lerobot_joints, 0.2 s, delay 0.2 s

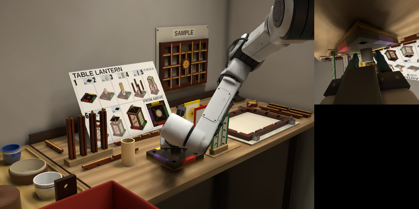R joints 82 74 -147 118 13 -102 -28, 617 -330 50, 8 -82 -57, 100 9 0, 51. Torso joints 519. Base. Camera 529 757 511, 13 -95 -28, -99 -14 0
{"j1.pos": 82.2, "j2.pos": 74.3, "j3.pos": -146.5, "j4.pos": 117.8, "j5.pos": 12.5, "j6.pos": -102.4, "j7.pos": -28.1, "grip.pos": 55, "t1.pos": 518.8, "forward.pos": 0.0, "left.pos": 0.0, "turn_left.pos": 0.0}

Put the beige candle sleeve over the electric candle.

{"j1.pos": 83.6, "j2.pos": 77.8, "j3.pos": -143.7, "j4.pos": 124.0, "j5.pos": 14.5, "j6.pos": -105.4, "j7.pos": -29.7, "grip.pos": 55, "t1.pos": 518.9, "forward.pos": 0.0, "left.pos": 0.0, "turn_left.pos": 0.0}
